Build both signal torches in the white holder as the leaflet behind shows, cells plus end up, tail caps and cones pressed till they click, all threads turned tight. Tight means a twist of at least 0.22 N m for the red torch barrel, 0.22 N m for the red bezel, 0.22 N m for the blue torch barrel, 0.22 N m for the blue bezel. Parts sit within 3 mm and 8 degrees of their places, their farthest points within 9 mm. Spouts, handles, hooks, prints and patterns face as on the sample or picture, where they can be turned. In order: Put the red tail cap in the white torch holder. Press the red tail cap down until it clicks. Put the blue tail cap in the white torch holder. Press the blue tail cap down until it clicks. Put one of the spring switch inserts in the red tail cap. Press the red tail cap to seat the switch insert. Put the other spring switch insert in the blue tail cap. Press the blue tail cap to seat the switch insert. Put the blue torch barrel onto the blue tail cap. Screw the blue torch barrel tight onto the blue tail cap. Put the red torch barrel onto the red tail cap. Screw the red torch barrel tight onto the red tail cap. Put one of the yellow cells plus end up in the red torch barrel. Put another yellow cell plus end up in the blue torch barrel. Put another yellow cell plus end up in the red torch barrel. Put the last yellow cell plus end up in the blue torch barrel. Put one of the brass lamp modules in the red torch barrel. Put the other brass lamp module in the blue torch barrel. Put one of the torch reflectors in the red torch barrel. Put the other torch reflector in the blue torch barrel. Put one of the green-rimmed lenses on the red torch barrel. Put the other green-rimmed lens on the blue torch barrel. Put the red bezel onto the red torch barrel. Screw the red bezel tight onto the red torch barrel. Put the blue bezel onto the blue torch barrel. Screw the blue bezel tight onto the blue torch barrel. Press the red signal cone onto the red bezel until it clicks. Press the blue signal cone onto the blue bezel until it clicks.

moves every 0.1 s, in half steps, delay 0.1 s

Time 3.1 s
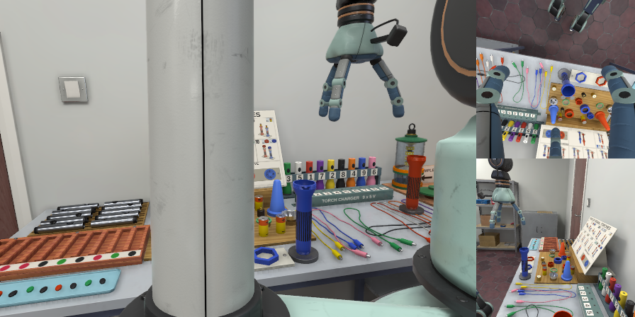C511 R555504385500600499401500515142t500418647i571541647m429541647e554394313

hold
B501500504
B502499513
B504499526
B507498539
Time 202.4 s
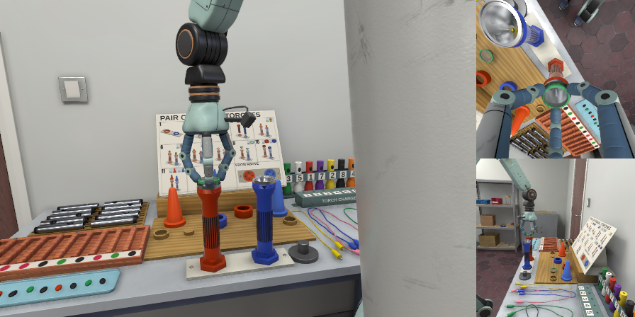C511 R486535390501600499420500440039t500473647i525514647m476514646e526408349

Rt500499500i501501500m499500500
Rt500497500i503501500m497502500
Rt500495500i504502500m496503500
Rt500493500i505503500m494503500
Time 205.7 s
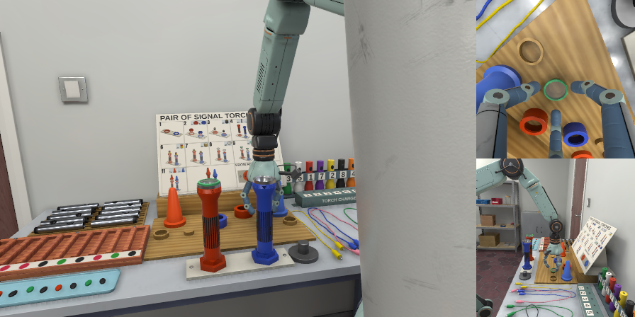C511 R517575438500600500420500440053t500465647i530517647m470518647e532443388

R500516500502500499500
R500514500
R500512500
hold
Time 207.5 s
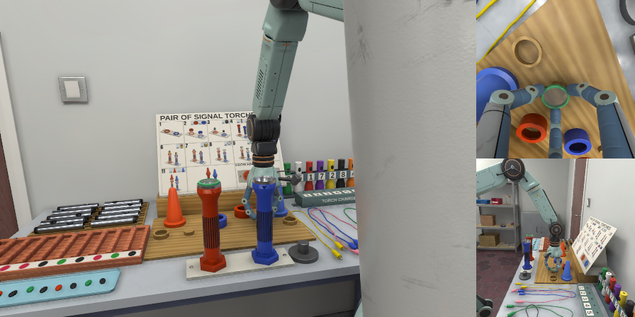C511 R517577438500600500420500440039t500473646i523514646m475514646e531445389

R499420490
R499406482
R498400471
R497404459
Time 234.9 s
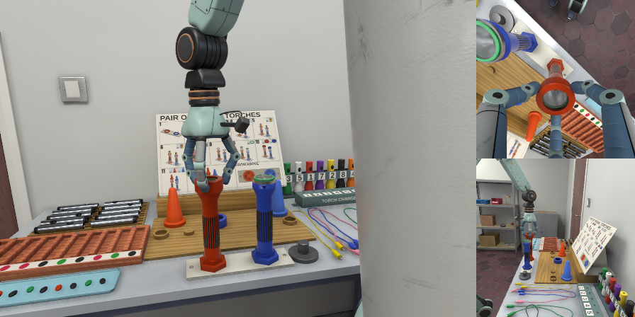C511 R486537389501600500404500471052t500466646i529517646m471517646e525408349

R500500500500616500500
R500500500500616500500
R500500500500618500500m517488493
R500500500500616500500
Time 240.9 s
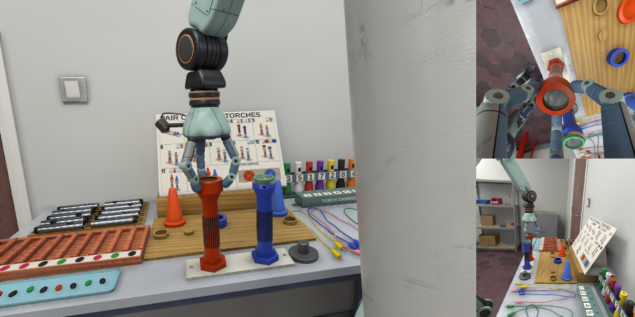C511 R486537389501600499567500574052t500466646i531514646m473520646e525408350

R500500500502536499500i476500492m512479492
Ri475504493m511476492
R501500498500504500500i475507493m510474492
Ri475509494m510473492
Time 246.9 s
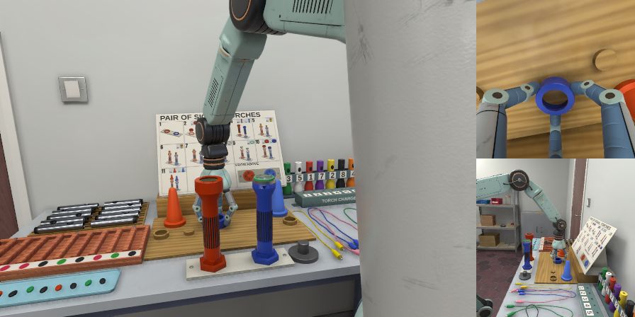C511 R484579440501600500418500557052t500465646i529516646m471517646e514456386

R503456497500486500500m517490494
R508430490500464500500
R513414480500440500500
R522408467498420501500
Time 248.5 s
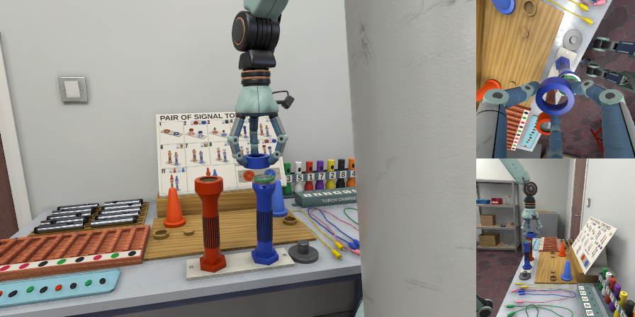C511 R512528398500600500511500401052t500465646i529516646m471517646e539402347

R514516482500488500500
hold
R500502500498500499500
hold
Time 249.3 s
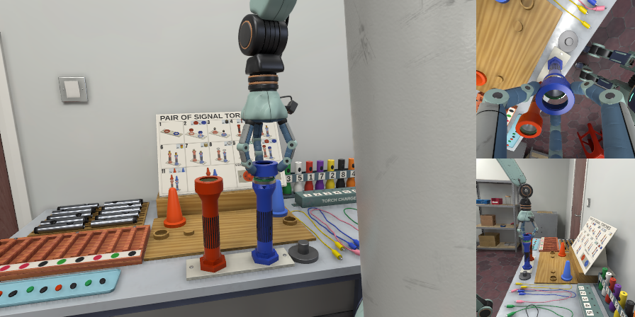C511 R515531394501600499520499402052t500465646i529516646m471517646e540401345

R500518500
R500518500
R500516500
R500514500
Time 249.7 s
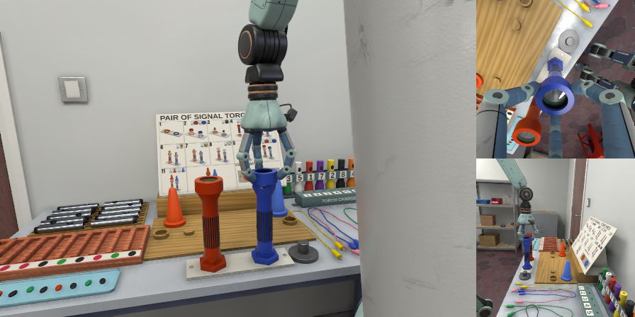C511 R515535394501600499520499402052t500465646i529516646m471517646e538403348

R502510499500504500500
R499506498500524500500
R499506498500550500500
R499506498500582500500t500514496m516489494
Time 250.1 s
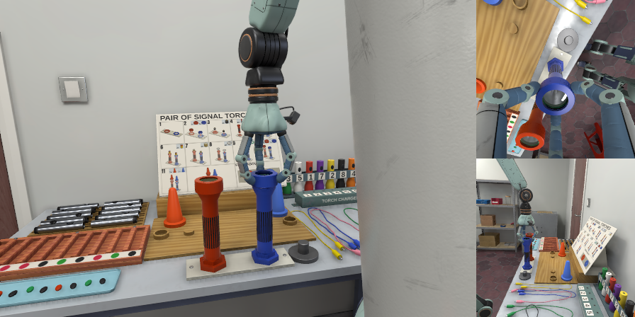C511 R515536395500600500507500400052t500466646i529516646m471517646e537404349

R500506500500606500500
R500506500498614501500
R498504501498618501500
R498504501499618498500
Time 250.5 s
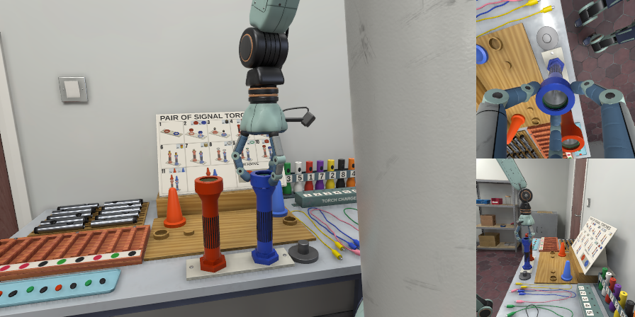C511 R515536395500600500435500424052t500466646i529516646m471517646e538404349

R500506500499618498500
R500506500498618501500
R500504500498620501500
R500504500500618500500
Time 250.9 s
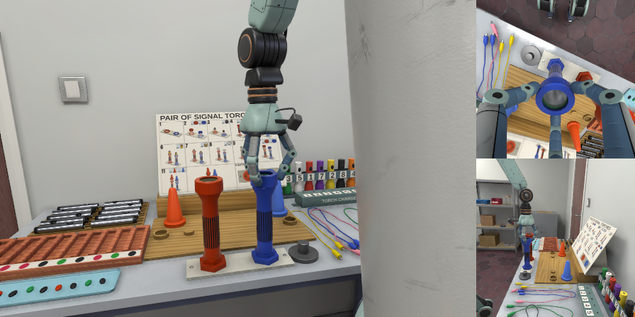C511 R514536395501600500400501502052t500466646i529516646m471517646e537404349

R500504500500616500500
R500504500500616500500
R501504502500620500500
R502504499500618500500
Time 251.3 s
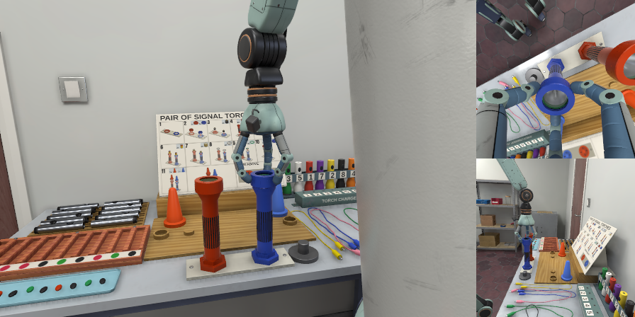C511 R514537395501600500439501579052t500466646i529516646m471517646e537404349

R502504499501616502500
R502504499501620502500
R502504499500618500500
R500504500500618500500
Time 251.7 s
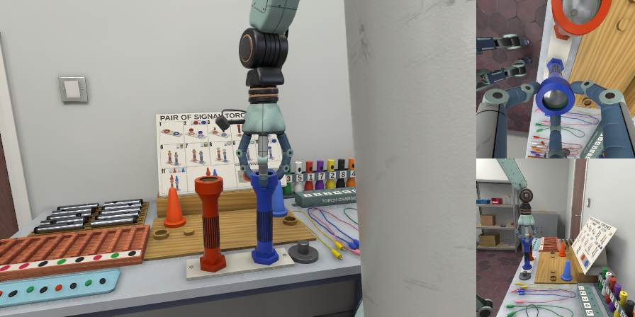C511 R515537395500600500522500597052t500466646i529516646m471517646e537404349

R500504500500616500500
R502504499500618500500
R501504498500620500500
R501504498500618500500t500514495i482492494m516488494
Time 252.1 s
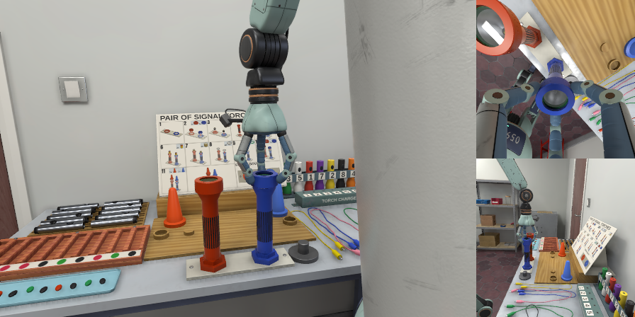C511 R515537395500600499589500545052t500466646i529516646m471517646e538404349

R499504498499618498500
R499504498499620498500
R499504498500614500500
R501502498500592500500
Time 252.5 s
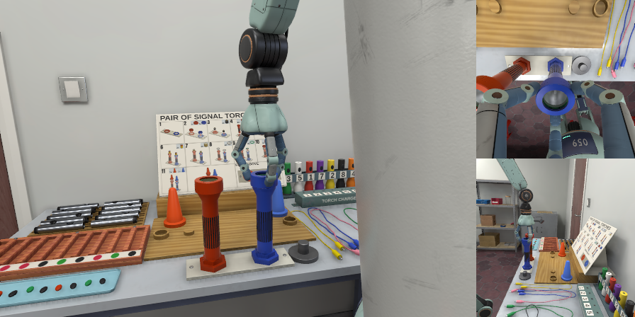C511 R515537395500600499591500459052t500466646i529517646m471517646e537404349

R501502498499566498500
R499504498499536498500
hold
R499502498500502500500
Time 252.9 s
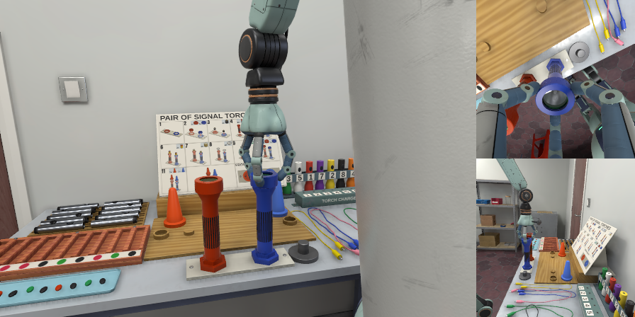C511 R515537395500600499567499426052t500466646i529517646m470516646e537404349

hold
Rt500511497i487493496m513492496
Rt500504499i496498499m504497499
R500502500500498500500t500499500i501501500m499500500
R500502500500494500500t500497500i502502500m497501500
R500502500500486500500t500495500i504502500m496502500
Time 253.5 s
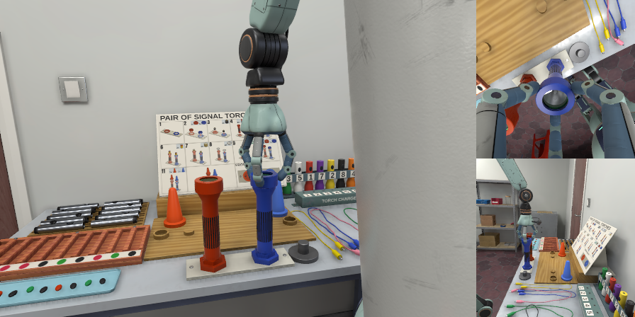C511 R515537395500600500568500426055t500464646i530518646m469517646e538404349

R500502500500464500500
R500500500500440500500t500498500i504502500m497502500
R500500500500414500500t500499500m498502500
R498500501500396500500i502501500
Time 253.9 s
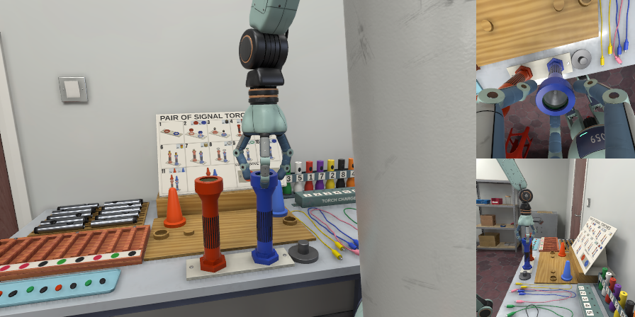C511 R515537395500600500589500454063t500460646i534520646m466519646e537404349

R498500501500388500500
R500500500500386500500t500499500
R502500499500384500500t500499500
R500500500500386500500t500499500
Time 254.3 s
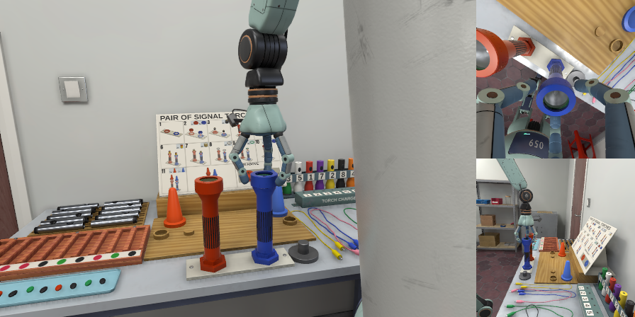C511 R515537395500600500593500536065t500460646i535520646m465520646e537404349

R500500500500384500500t500499501
R500500500500384500500
R500500500500386500500
R500500500500386500500
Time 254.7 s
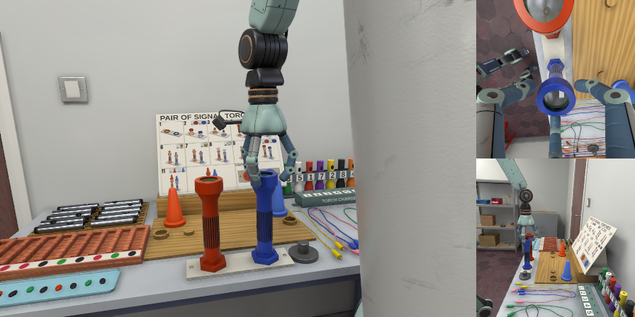C511 R515537395500600500531500595066t500458647i535520646m465520646e537404349

R500500500500388500500
R500500500500386500500
R500500500499384498500
R500500500499384498500
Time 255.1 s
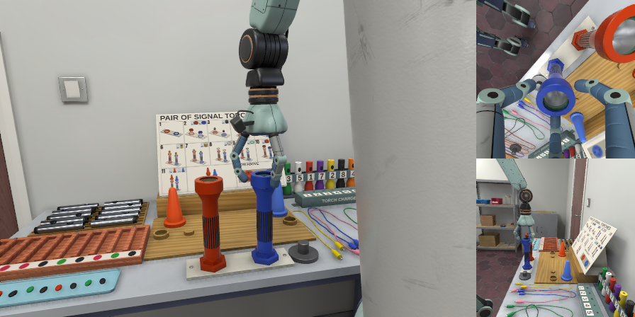C511 R515537395500600500449500586066t500458647i535520646m465520646e537404349

R500500500498384501500
R500500500498384501500
R500500500500386500500
R500500500500388500500
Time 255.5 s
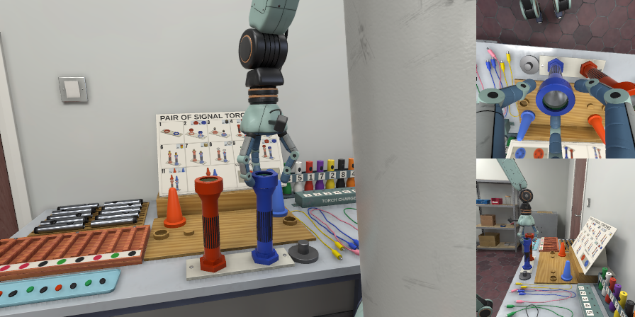C511 R515537395500600499401501515066t500458647i535520646m465520646e537404349

R500500500500386500500
R500500500500384500500
R500500500500386500500
R500500500500386500500
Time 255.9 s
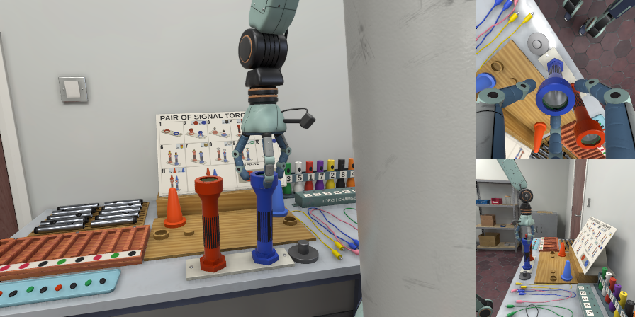C511 R515537395501600499425500434066t500458647i535520646m465520646e537404349

R500500500500384500500
R500500500500390500500
R500500500500410500500
R500500500500436500500
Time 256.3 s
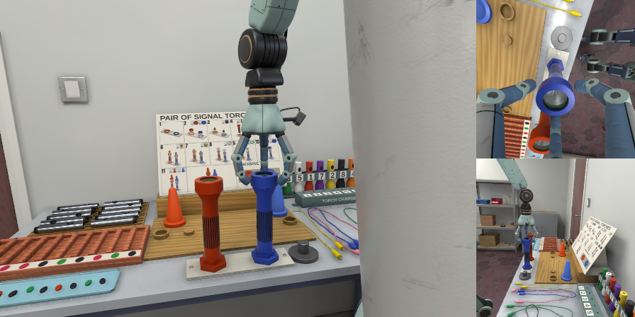C511 R515537395501600499499499400066t500458647i535520646m465520646e537404349

R500500500500466500500
R500500500500490500500
hold
hold
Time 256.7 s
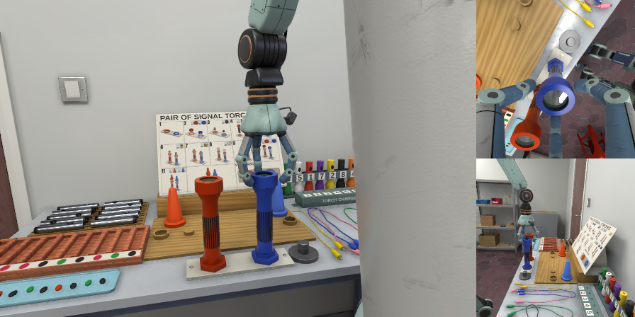C511 R515537395501600499521499402066t500458647i535520646m465520646e537404349

Rt500505500i496498500m504498500
hold
Rt500505500i496498500
Rt500505500i496498500m504498500
Rt500505500i496498500m504498500
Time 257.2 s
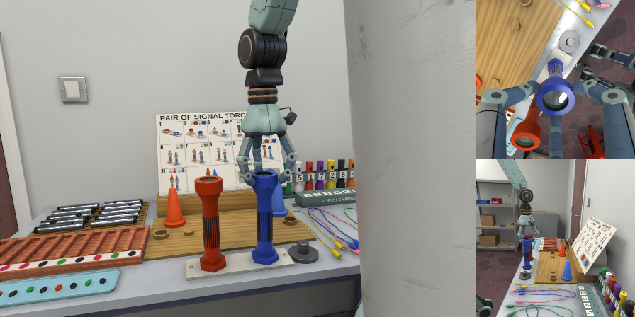C511 R515537395501600499521499402057t500463647i531518646m468518646e537404349

Rt500505500i501500500
Rt500504499i496497499m504498499
Rt500509497i488493496m511494496
Rt500515495i480488493m518489493
Rt500516494i480488492m519489492
R500500500500512500500m519489493
R500500500500536500500t500515495i481489493
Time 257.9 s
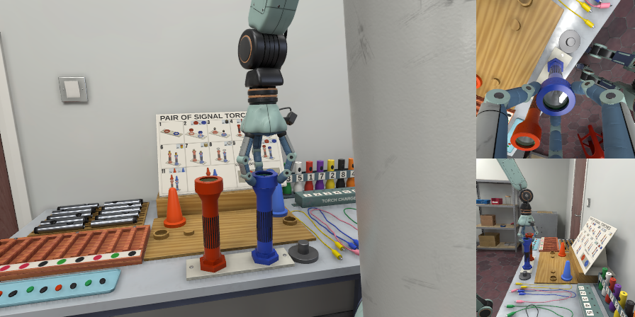C511 R515537395501600499519499402052t500467646i530517646m471517646e537404349

R499500498500566500500
R499500498500594500500
R500500500500610500500
R500500500500616500500
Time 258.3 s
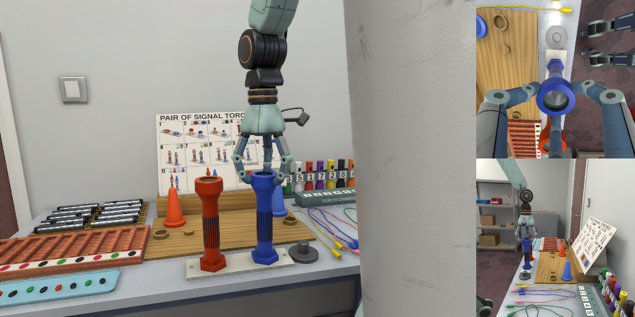C511 R515537395501600499464500407051t500467646i530517646m471517646e537404350

R500500500500618500500
R499500498500616500500
R499500498500616500500
R500500500500616500500i480491493m518489493
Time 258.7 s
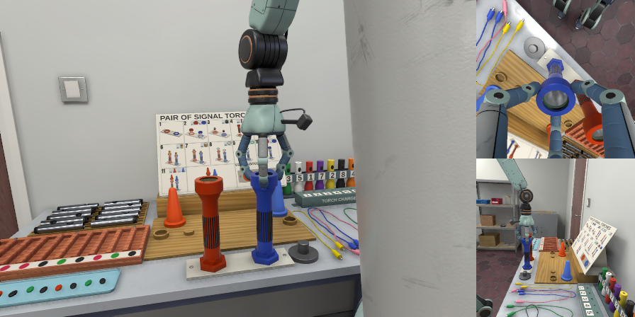C511 R515537395500600499405500469051t500467646i530517646m471517646e537404350

R500500500500618500500
R500500500500616500500
R500500500500616500500
R500500500500618500500
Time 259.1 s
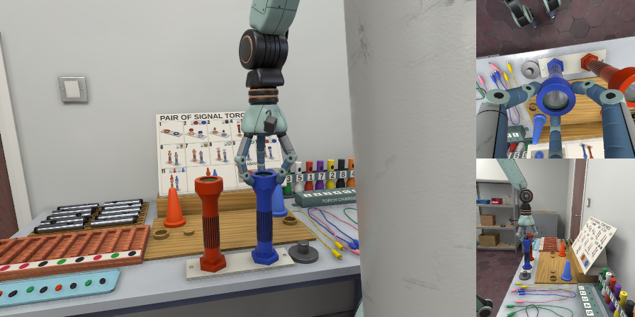C511 R515537395500600499416500554051t500467646i529517646m471517646e537404350

R500500500499618498500
R500500500499616498500
R500500500500618500500
R500500500500616500500
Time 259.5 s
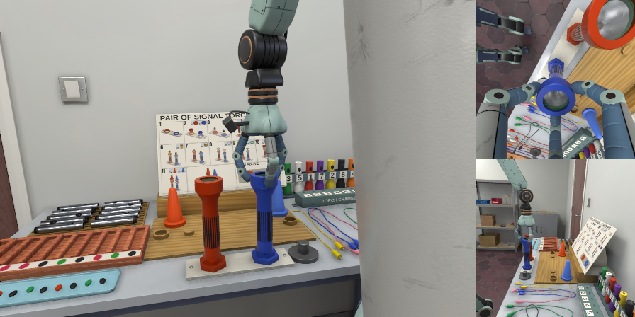C511 R515537395501600499489501599051t500467646i529517646m471517646e537404350

R500500500500616500500
R500500500500618500500
R500500500500616500500
R500500500500618500500
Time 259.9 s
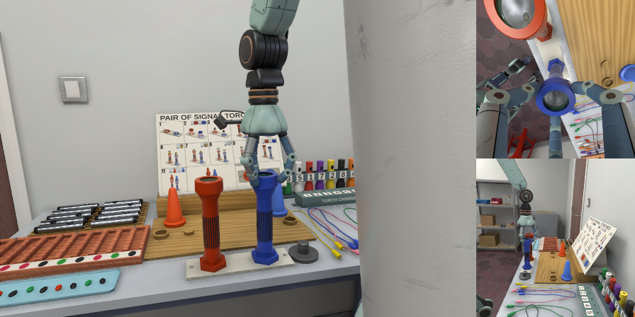C511 R515537395500600499570500571051t500467646i529517646m471517646e537404350

R500500500499616498500
R500500500499618498500
R500500500500616500500
R499500498500616500500
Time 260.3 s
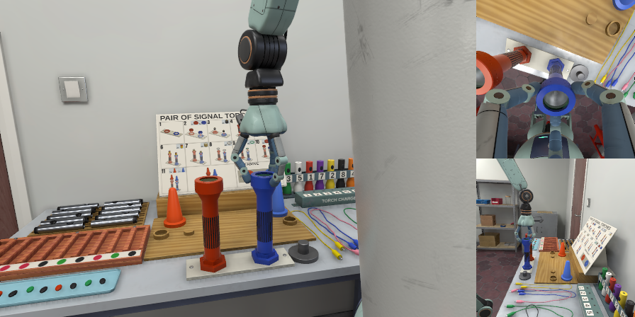C511 R515537395501600499599499490052t500467646i529517646m471517646e537404350

R499500498500602500500
R500500500500580500500
R500500500500552500500
R500500500500522500500
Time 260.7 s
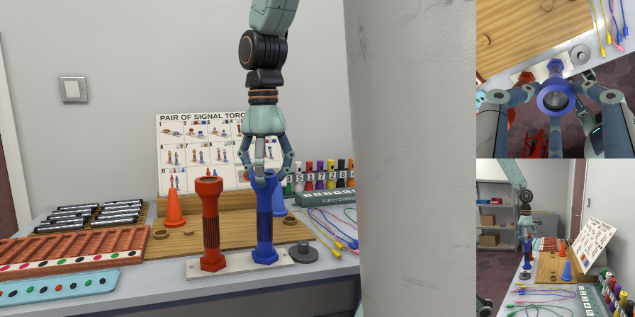C511 R515537395500600499571499429052t500467646i529517646m471517646e537404350

Rm519490493
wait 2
Rt500507498i490495497m510495497
R500500500500498500500t500499500i499500500m500499500
R500500500500494500500t500498500i502501500m498501500
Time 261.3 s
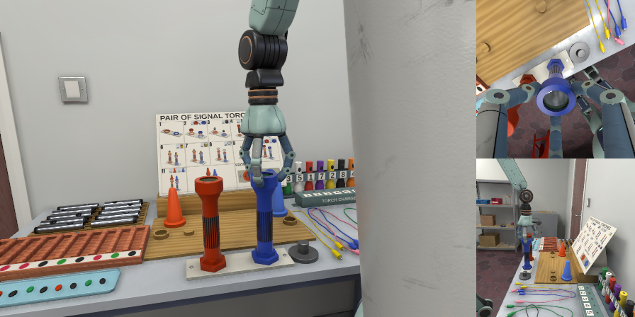C511 R515537395500600499567499426052t500467646i529517646m471517646e537404350

R499500498500486500500t500496500i504502500m497502500
R500500500500464500500t500495500i505502500m496503500
R500500500500440500500t500494500m496503500
R500500500500414500500t500497500m498502500
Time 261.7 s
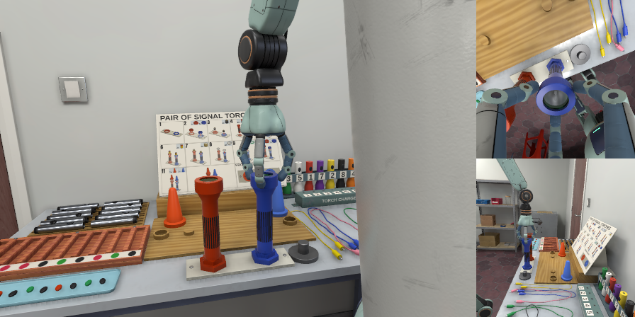C511 R515537395501600500577499436060t500462647i533519646m467518646e537404350

R500500500500394500500
R500500500500386500500
R500500500500386500500
R500500500500386500500
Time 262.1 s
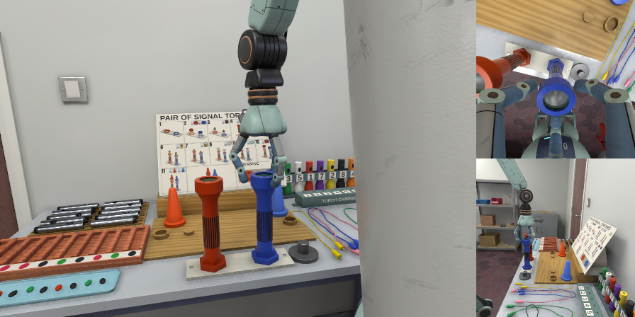C511 R515537395501600500600499506065t500459646i535520646m465520646e537404350

R500500500498386501500
R500500500498386501500
R500500500500386500500
R500500500500386500500
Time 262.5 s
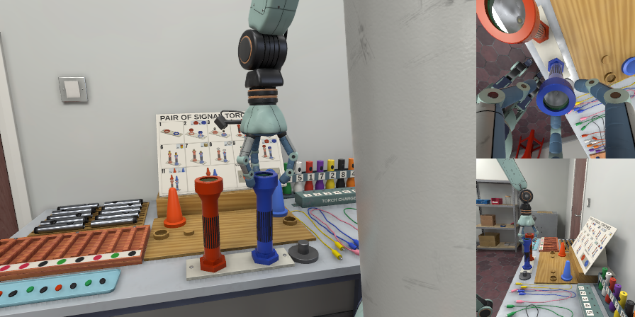C511 R515537395501600499561500580065t500459646i535520646m465520646e537404350

R500500500500386500500
R500500500500384500500
R500500500500386500500
R500500500500386500500
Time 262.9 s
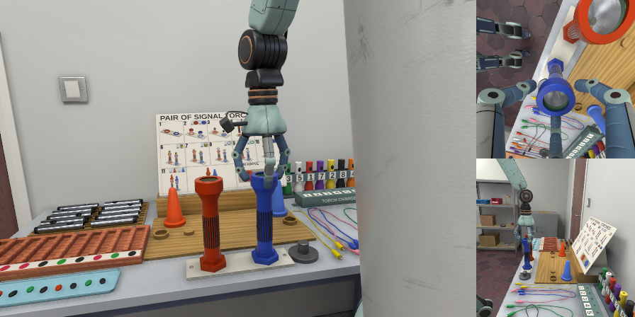C511 R515537395501600500478500598065t500459646i535520646m465520646e537404349

R500500500500388500500
R500500500500386500500
R500500500500386500500
R500500500499384498500
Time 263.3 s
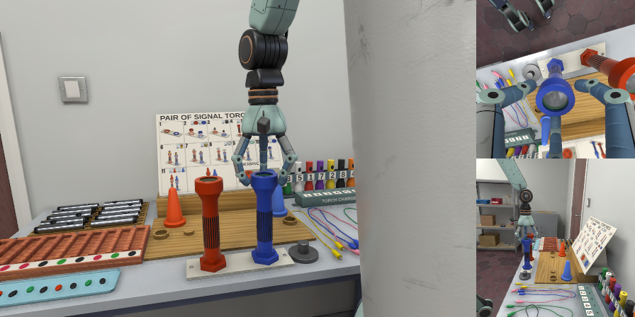C511 R515537395500600500412500547065t500459646i535520646m465520646e537404349

R500500500499386498500
R500500500500386500500
R500500500500384500500
R500500500500386500500
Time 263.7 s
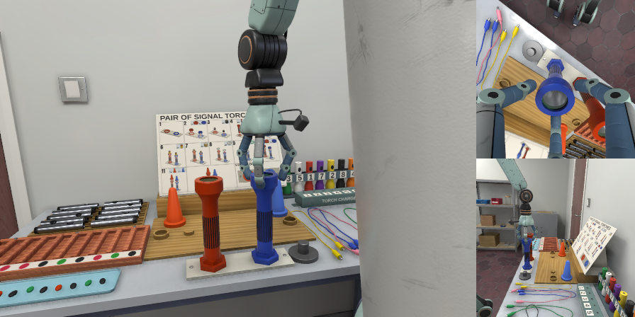C511 R515537395501600500408500462065t500459646i535520646m465520646e537404349

R500500500500386500500
R500500500500384500500
R500500500500388500500
R500500500500408500500
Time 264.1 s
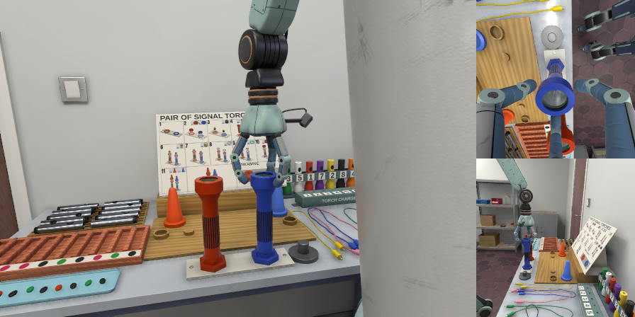C511 R515537395500600500469500405065t500459646i535520646m465520646e537404350

R500500500500436500500
R500500500500466500500
hold
hold
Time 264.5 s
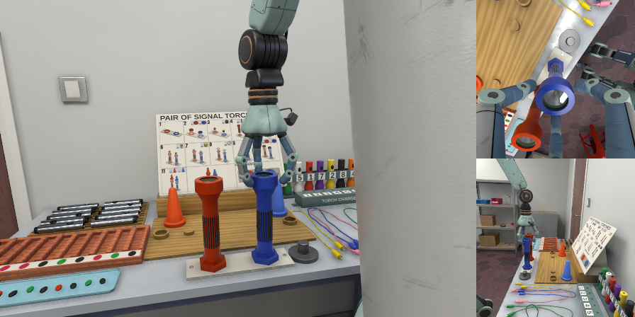C511 R515537395500600500520500402065t500459646i535520646m465520646e537404350

R500500500500500500500t500505500i496498500m504498500
hold
Rt500505500
Rt500505500i496498500m503498500
